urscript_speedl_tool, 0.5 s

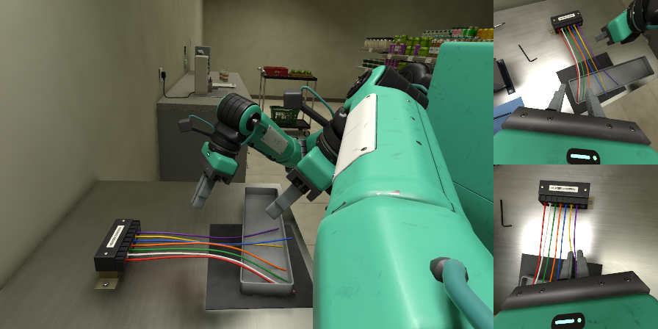R -88 329 592, -38 91 -16, -36 1 93, 6. L 68 233 427, -48 83 29, 49 -3 87, 40. Camera 441, 2 37 93, 100 -6 0

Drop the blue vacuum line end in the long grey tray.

speedl(in_tool([0.149, -0.047, 0.082, -0.20, 0.01, 0.42]), a=5) # right
rq_move(236) # right
speedl(in_tool([-0.019, -0.106, -0.046, -0.06, 0.42, 0.14]), a=5) # left
rq_move(163) # left
